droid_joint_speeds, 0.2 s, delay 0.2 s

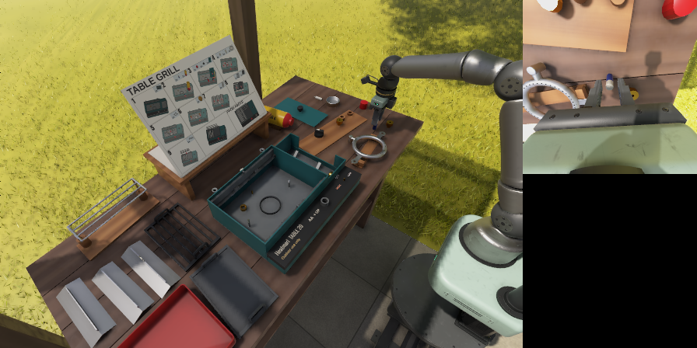R joints 27 26 11 87 -5 67 -15, 554 -177 48, 0 0 -100, 0 -100 0, 28. Torso joints 297. Base. Camera 259 778 775, 48 -46 -75, -74 -66 -7

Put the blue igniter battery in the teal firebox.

[0.00, -0.02, 0.00, -0.03, 0.00, 0.05, 0.00, 1.00, 0.000, 0.000, 0.000, 0.00]
